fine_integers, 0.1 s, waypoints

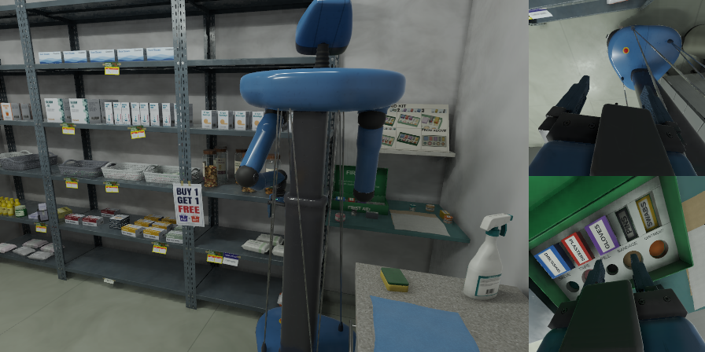R 519 -190 85, 23 -4 -97, -14 -99 1, 49. L 130 210 17, 0 0 -100, -17 -98 0, 94. Base. Camera -1279 -303 594, 90 38 -23, 40 -92 2
51875,-19048,8490,30879,-2189,3611,4876,12963,20987,1673,31293,-2725,3,9400,0,0,0

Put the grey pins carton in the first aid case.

49653,-19859,8667,30241,-5065,3735,4875,12962,20984,1715,31322,-2824,8,9400,27,-92,-10
